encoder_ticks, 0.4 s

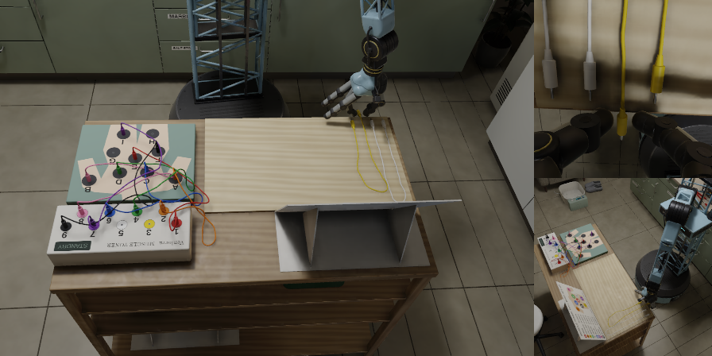R joints -33 59 0 99 1 21 130, 619 361 822, 1 1 -100, -13 -99 -1, 19, tips 0 -22 175, 30 122 160, 0 20 178, -30 121 160. Torso joints 654. Base. Camera 1691 -245 1970, -58 16 -80, 19 98 6
1672,2724,2045,3174,2054,2287,3522,19,0,-22,175,30,122,160,0,20,178,-30,121,160,654,0,0,2048

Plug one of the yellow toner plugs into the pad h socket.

1659,2730,2042,3189,2059,2270,3528,22,0,-23,176,30,125,157,0,21,178,-30,125,156,654,0,0,2048
